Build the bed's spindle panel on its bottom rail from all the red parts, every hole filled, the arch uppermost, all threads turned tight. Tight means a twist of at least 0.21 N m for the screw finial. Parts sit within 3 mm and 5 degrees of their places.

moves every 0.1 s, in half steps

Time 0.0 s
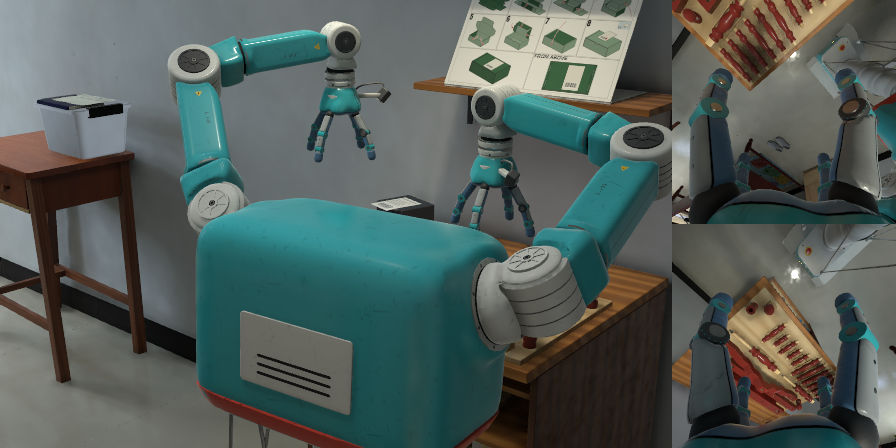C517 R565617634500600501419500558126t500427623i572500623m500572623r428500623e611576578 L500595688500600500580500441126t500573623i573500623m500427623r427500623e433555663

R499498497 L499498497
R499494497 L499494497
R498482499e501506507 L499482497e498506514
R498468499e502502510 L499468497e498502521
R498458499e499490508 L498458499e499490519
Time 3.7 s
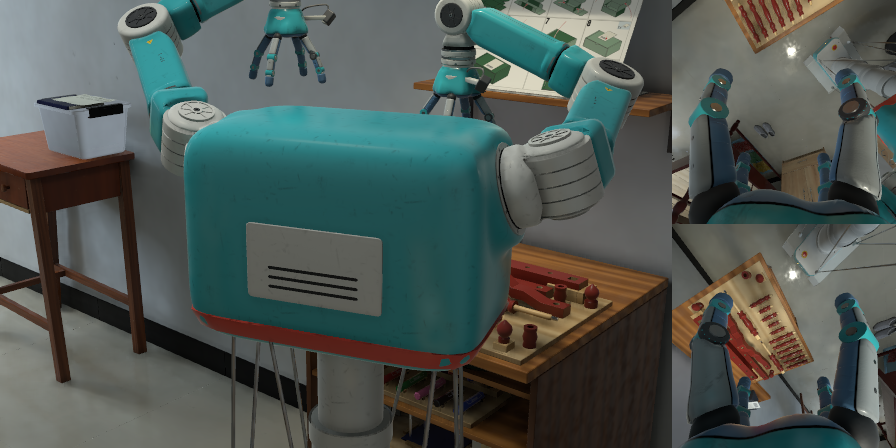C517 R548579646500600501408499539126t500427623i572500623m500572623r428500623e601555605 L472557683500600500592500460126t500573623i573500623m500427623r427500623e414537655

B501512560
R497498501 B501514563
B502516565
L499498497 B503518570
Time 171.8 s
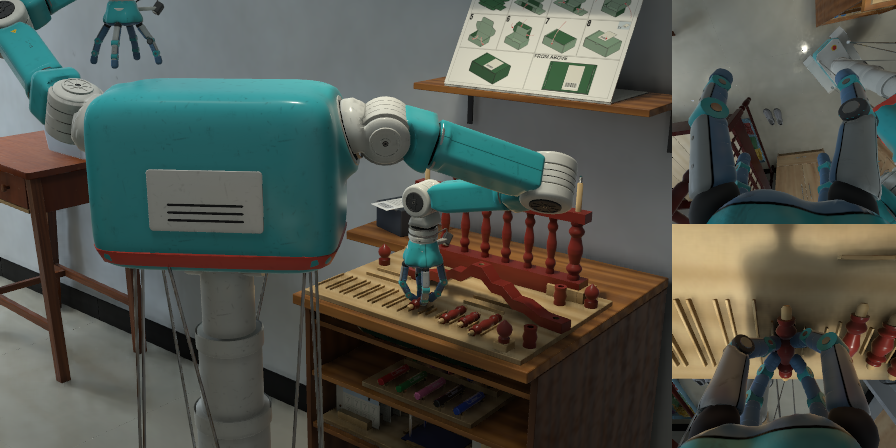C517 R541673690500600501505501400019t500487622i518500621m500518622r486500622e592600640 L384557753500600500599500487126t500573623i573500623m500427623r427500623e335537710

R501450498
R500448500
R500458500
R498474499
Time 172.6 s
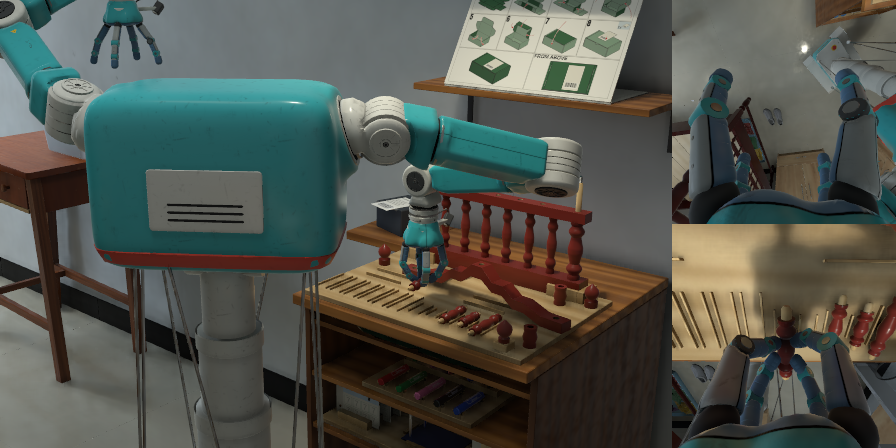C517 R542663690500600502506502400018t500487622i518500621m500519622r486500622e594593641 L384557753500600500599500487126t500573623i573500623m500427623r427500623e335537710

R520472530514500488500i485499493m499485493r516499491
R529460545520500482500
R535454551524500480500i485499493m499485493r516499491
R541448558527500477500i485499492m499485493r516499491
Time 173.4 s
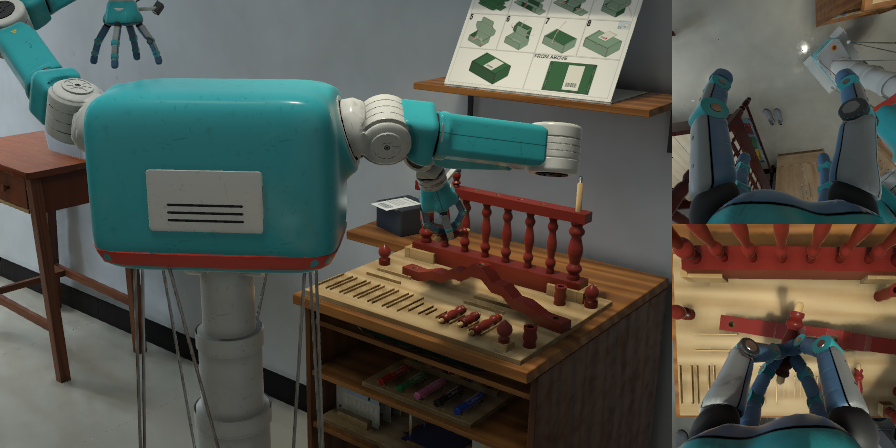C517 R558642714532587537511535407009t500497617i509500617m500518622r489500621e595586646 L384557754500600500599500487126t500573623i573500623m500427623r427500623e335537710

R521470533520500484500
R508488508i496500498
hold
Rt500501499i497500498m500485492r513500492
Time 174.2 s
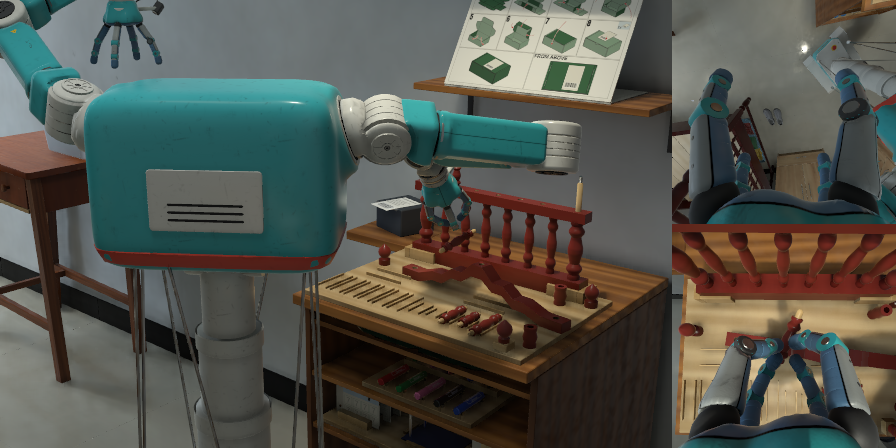C517 R560640717536583542513540409014t500490621i516500620m500517621r489500621e595586647 L384557753500600500599500487126t500573623i573500623m500427623r427500623e335537710

Rt500508496i490500496m500487494r512500494
R500496500t500497502i505500503m500504502r496500503
Rt500499503i502500503m500502503r498500503
Rt500499503i503500504m500504505r498500504
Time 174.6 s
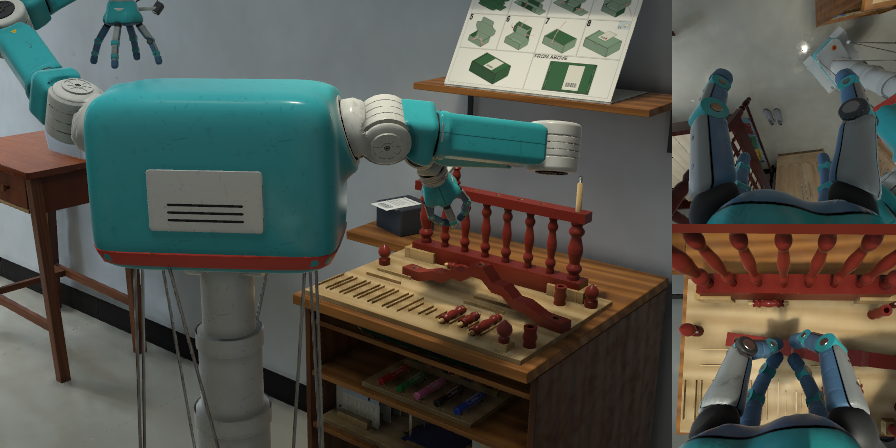C517 R560640717536584542513540409013t500490623i517500622m500516622r489500622e595586647 L384557753500600500599500487126t500573623i573500623m500427623r427500623e335537710

R501498498t500503501m500499502r502500501
Rt500504500i496500500m500496500r504500500
Rt500505500i495500500m500495500r505500500
Rt500505500i495500500m500495500r505500500
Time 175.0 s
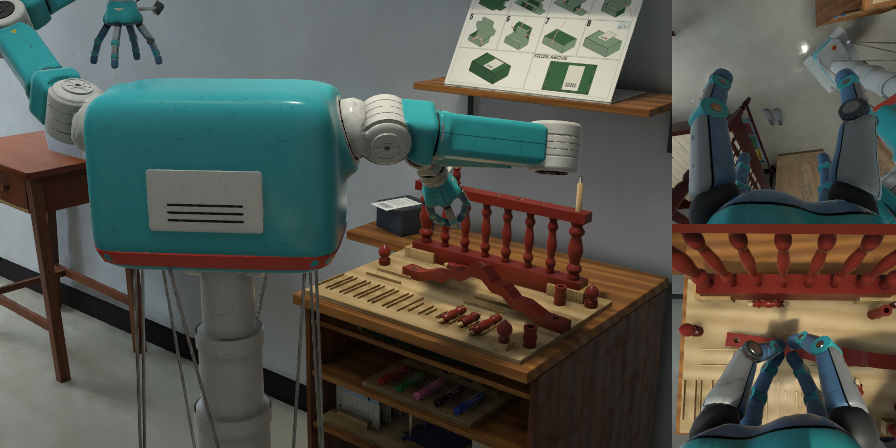C517 R560640717536584542513540409006t500493624i513500623m500512623r492500624e595586647 L384557753500600500599500487126t500573623i573500623m500427623r427500623e335537710

Ri495500500m500495500r505500500
R500500500502502501500t500495499i501500500m500502500r495500499
R502506505504512506500t500484499i511500500m500511500r486500499
R502514510507522509500m500513500
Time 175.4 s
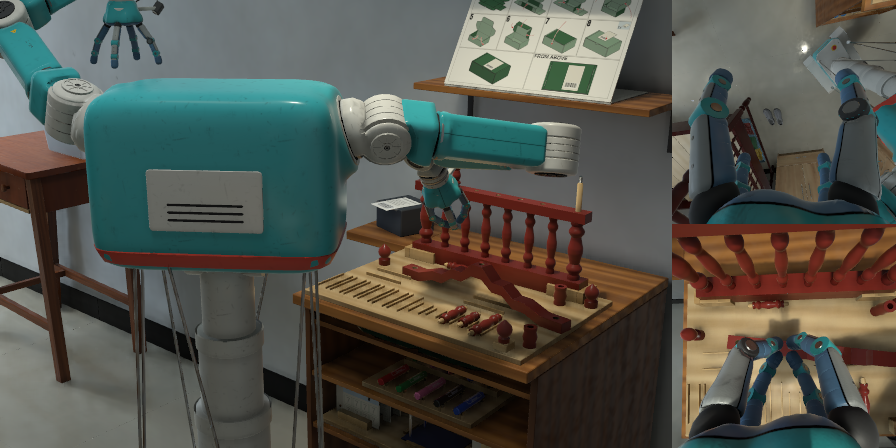C517 R560641717536584542509541409010t500489623i513500623m500512623r489500623e594587647 L384557753500600500599500487126t500573623i573500623m500427623r427500623e335537710

R504518512508526512500t500488500r488500500
R505518515510528513500r494500500
R504518517509530515500
R504520517509530515500
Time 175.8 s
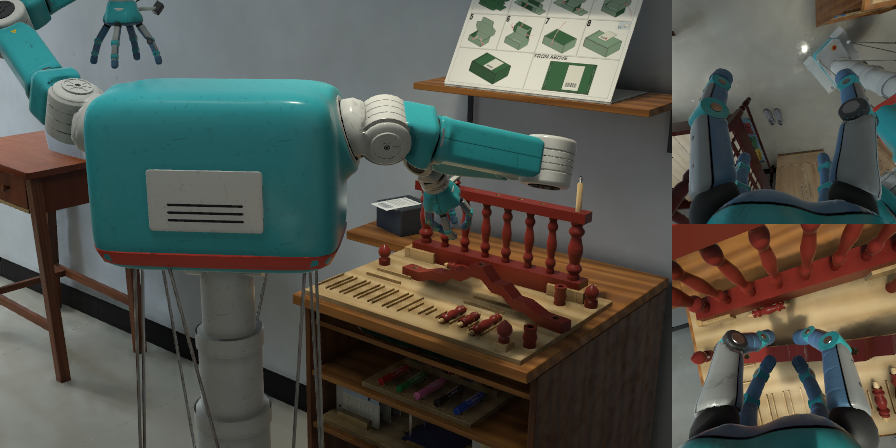C517 R561646721536585539482547413032t500477623i522500623m500523623r478500623e593593648 L384557753500600500599500487126t500573623i573500623m500427623r427500623e335537710

R506522516511532515500
R506522516511532515500
R505520515511532515500
R504520517512532514500
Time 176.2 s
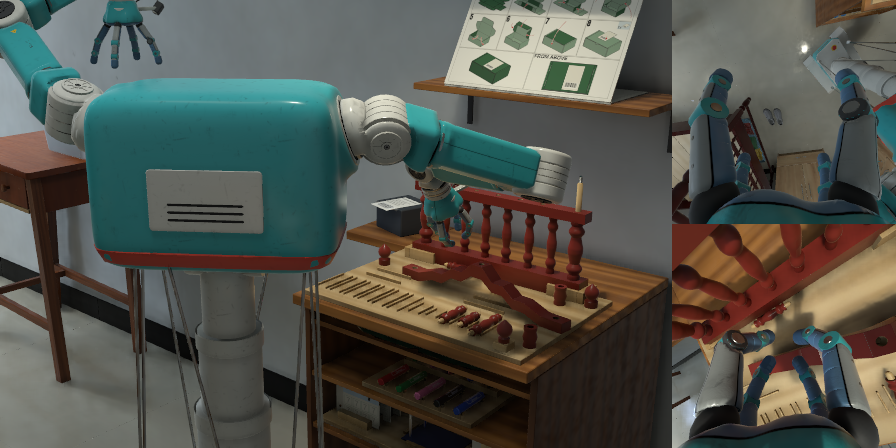C517 R563651725535586537457550425032t500477623i522500623m500523623r478500623e591599649 L384557753500600500599500487126t500573623i573500623m500427623r427500623e335537710

R506522518510532513500
R506522516509530515500
R505520515511530515500
R505520515511532515500
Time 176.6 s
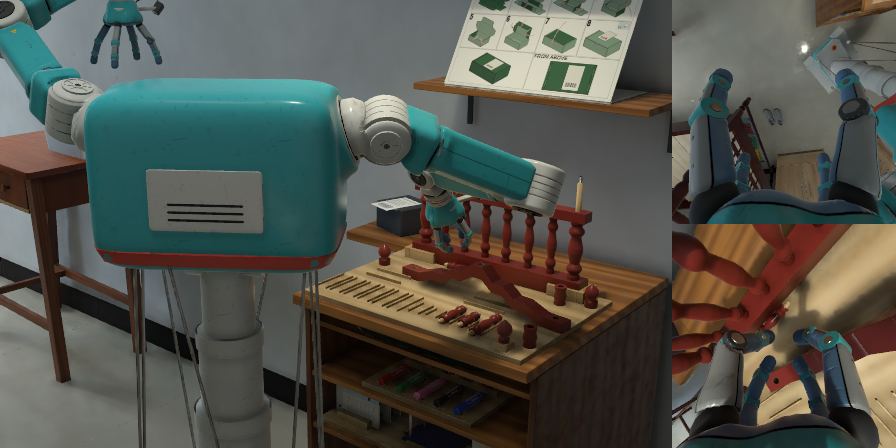C517 R564656729534587535435549441032t500477623i522500623m500523623r478500623e588605650 L384557753500600500599500487126t500573623i573500623m500427623r427500623e335537710

R504520517511532515500
R506522518511532515500
R506522516510532513500e481534503
R506522516510532513500e480534502
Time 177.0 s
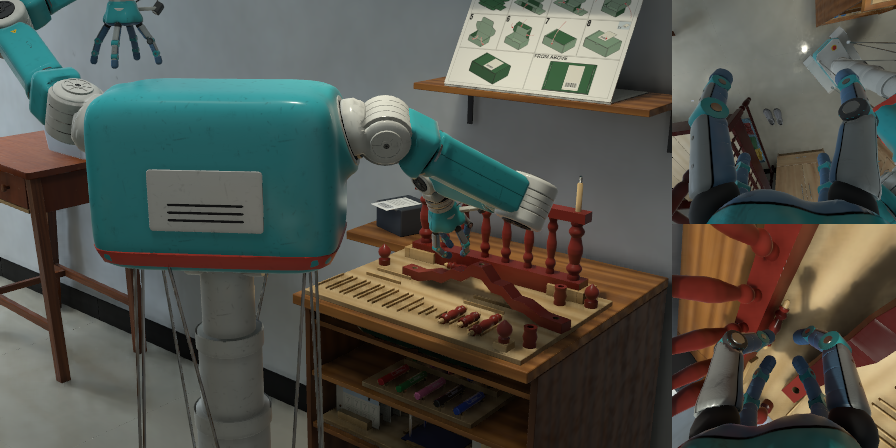C517 R565661733532588534418544463032t500477623i522500623m500523623r478500623e585612651 L384557754500600500599500487126t500573623i573500623m500427623r427500623e335537710

R504522517511530515500e481530503
R504520517511530515500e481526503
R505518515510530513500e481526503
R505516513510528513500
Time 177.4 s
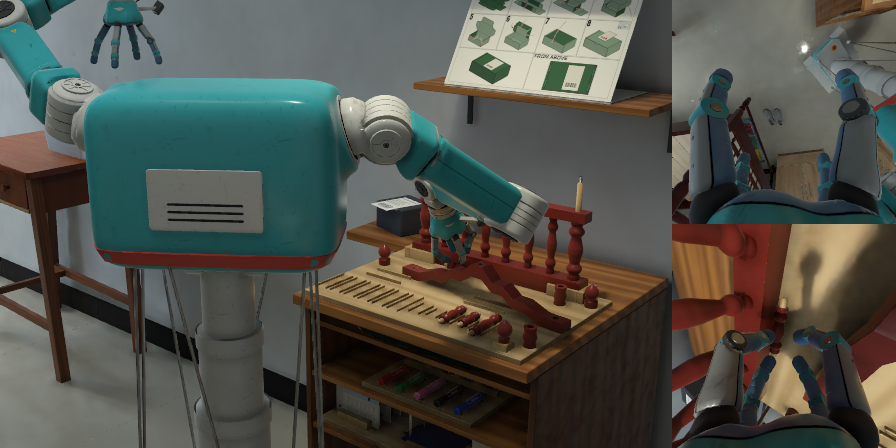C517 R566666736530589534409538483032t500477623i522500623m500523623r478500623e581618652 L384557754500600500599500487126t500573623i573500623m500427623r427500623e335537710

R504518512508526512500
R504516510507522509500
R501506507506514507500
R500500500
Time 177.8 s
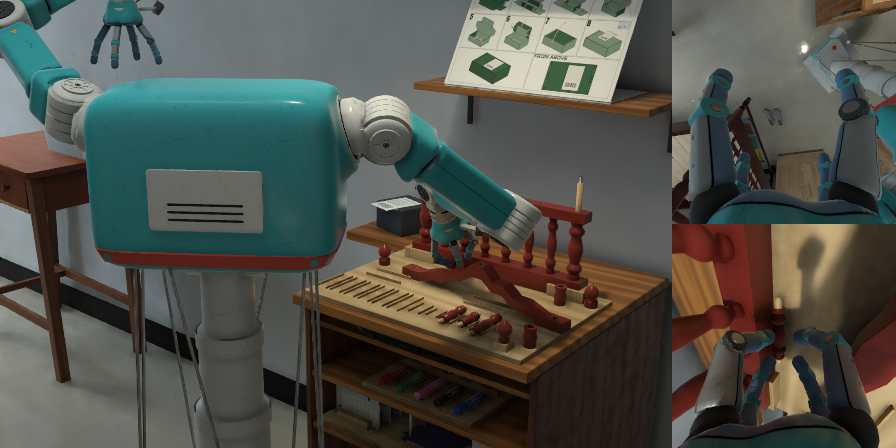C517 R567669739529590534405530500032t500477623i522500623m500523623r478500623e578621653 L384557754500600500599500487126t500573623i573500623m500427623r427500623e335537710

R501498498500500500500
hold
R502500501
R505512504
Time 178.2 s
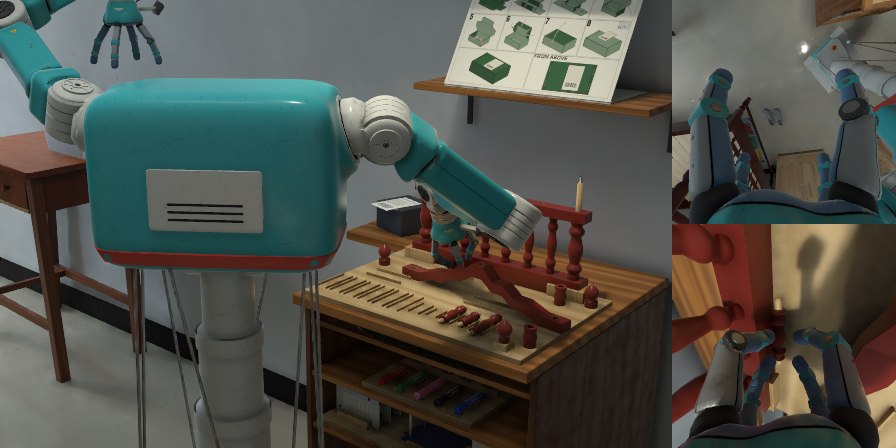C517 R567670739529590533405531500032t500477623i522500623m500523623r478500623e578621653 L384557754500600500599500487126t500573623i573500623m500427623r427500623e335537710

R508522508
R506520507
R504514506
R503508503
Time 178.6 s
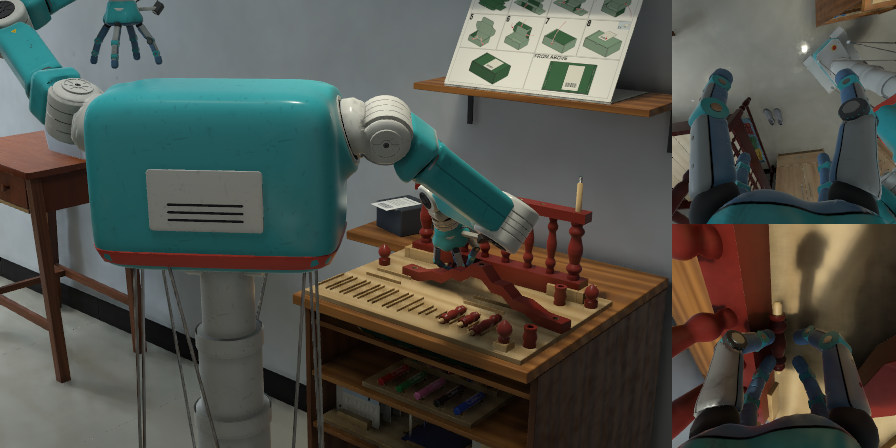C517 R569675740529590533405531500032t500477623i522500623m500523623r478500623e577623654 L384557754500600500599500487126t500573623i573500623m500427623r427500623e335537710

R504504502
hold
R503500499501500498500
hold
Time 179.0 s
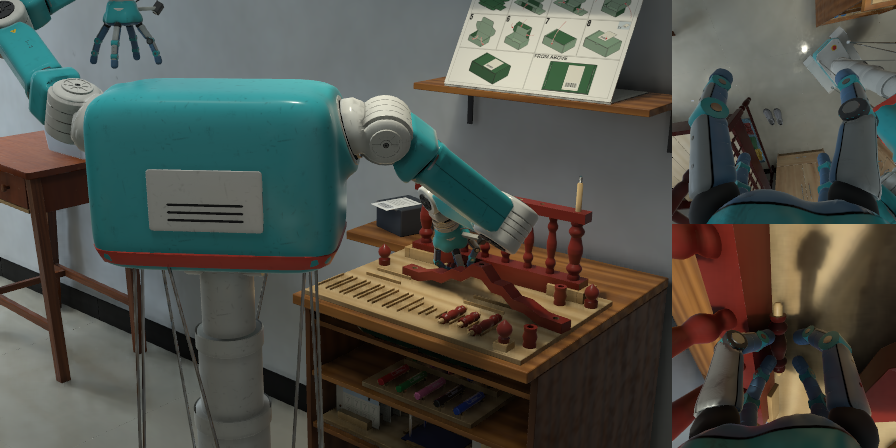C517 R569675741529589534405531499032t500477623i522500623m500523623r478500623e576623654 L384557753500600500599500487126t500573623i573500623m500427623r427500623e335537710

R501500498500500500500r498500500
R501500498499500502500
R499498497496500505500
R496498494492502508500
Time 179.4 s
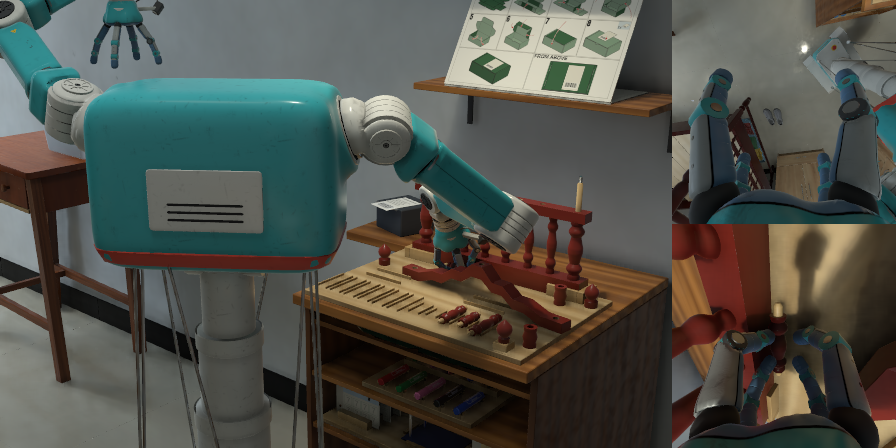C517 R569675740527591533404529499032t500477623i522500623m500523623r478500623e577623654 L384557753500600500599500487126t500573623i573500623m500427623r427500623e335537710

R493498491492502510500r498500501
R493498491492500510500
R493500491490500509500
R493500491490500509500
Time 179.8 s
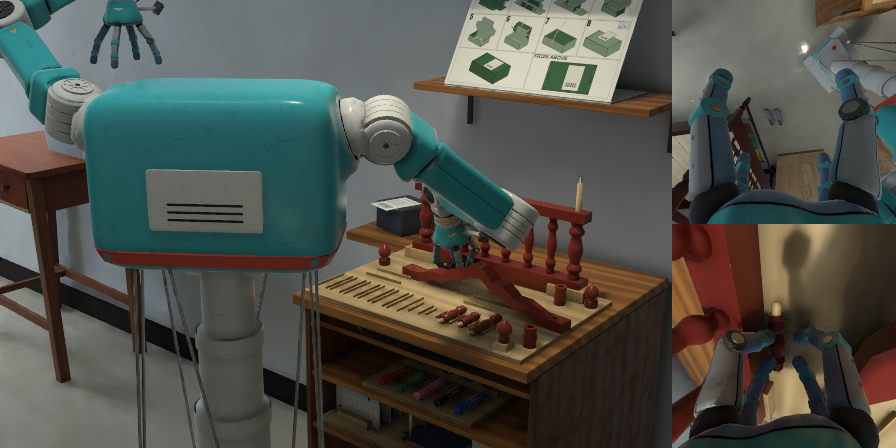C517 R567674739522594527403523498032t500478623i522500623m500523623r478500623e577622655 L384557753500600500599500487126t500573623i573500623m500427623r427500623e335537710

R491500490490500509500r498500501
R492502488490500509500t500499500
R494502489490500509500t500499500r497500501
R495502491490500509500t500498500
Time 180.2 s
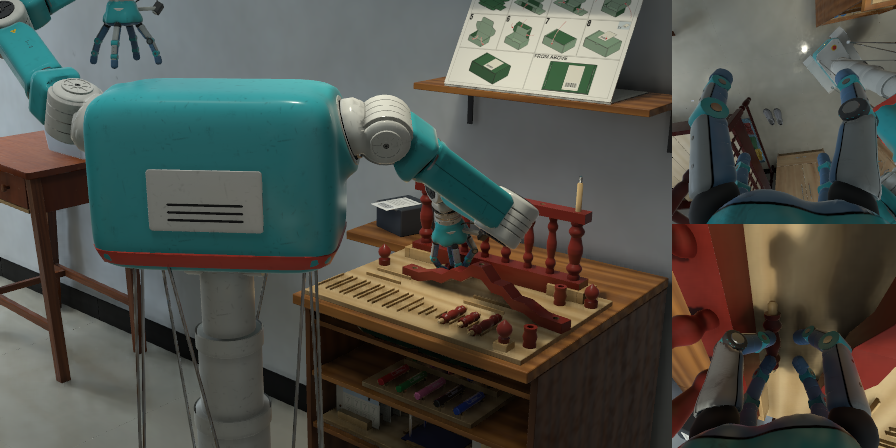C517 R566674737517596521402518496031t500479622i522500623m500523623r478500623e577621656 L384557753500600500599500487126t500573623i573500623m500427623r427500623e335537710

R495502491490502509500
R495502491491502507500t500497501
R495502491492500508500
R496502494493500506500
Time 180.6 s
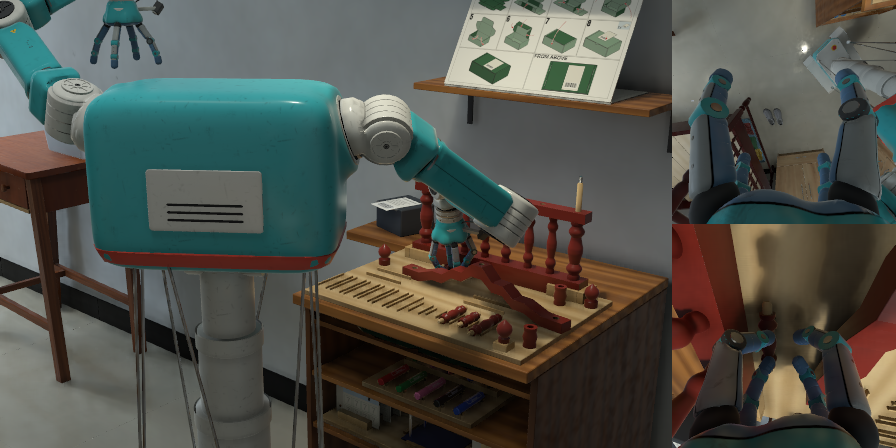C517 R564674736512598516401512496032t500478623i522500623m500523623r476500623e577621657 L384557753500600500599500487126t500573623i573500623m500427623r427500623e335537710

R498500495494500504500t500498501r499500501
R499498497
R504494502t500498501r500500501
R507488505
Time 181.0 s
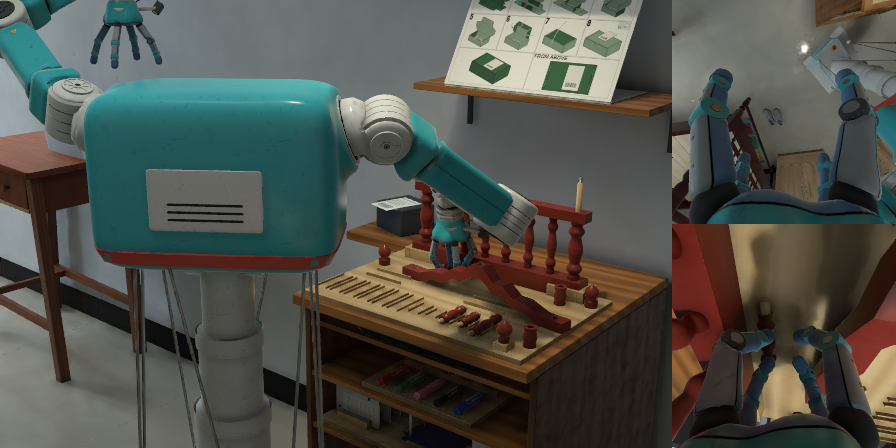C517 R565673736510599513401511495033t500476623i522500623m500523623r476500624e577620658 L384557754500600500599500487126t500573623i573500623m500427623r427500623e335537710

R510484508r501500500
R509484510t500501500
Rr501500499
Rr501500499
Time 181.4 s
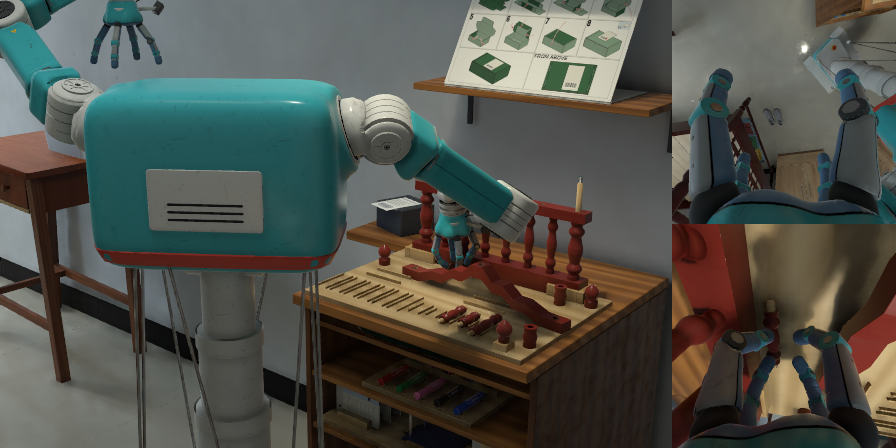C517 R566671737510599513401510495033t500477624i522500623m500523623r477500623e577619659 L384557754500600500599500487126t500573623i573500623m500427623r427500623e335537710

hold
hold
hold
R500496500
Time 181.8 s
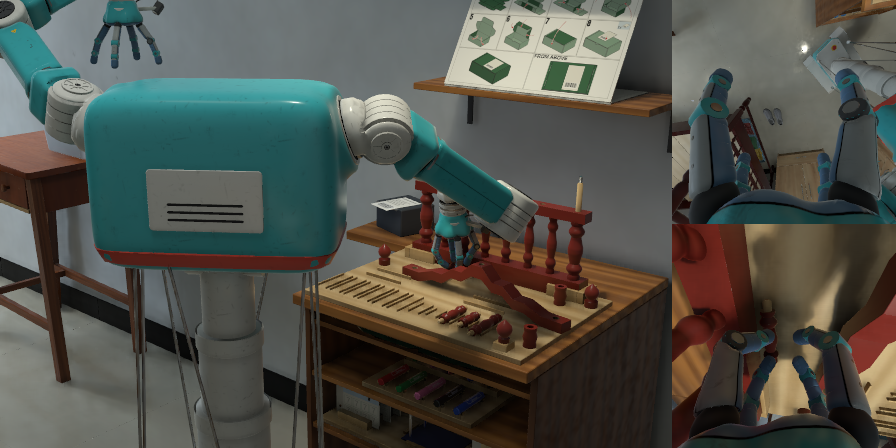C517 R566671737510599513401511495033t500477624i522500623m500523623r477500623e577619659 L384557754500600500599500487126t500573623i573500623m500427623r427500623e335537710

R502498501503500497500
R504500502508500492500
R505504504514498488500
R508504508517498485500
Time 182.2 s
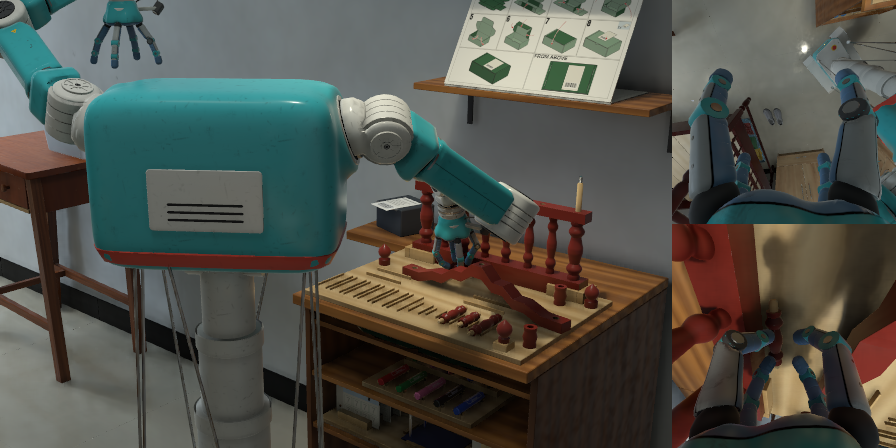C517 R567672739516597520402517496033t500477624i522500623m500523623r477500623e577619658 L384557754500600500599500487126t500573623i573500623m500427623r427500623e335537710

R508506508514498486500
R505508504511498489500
R502508501509500493500
R502508501507500494500
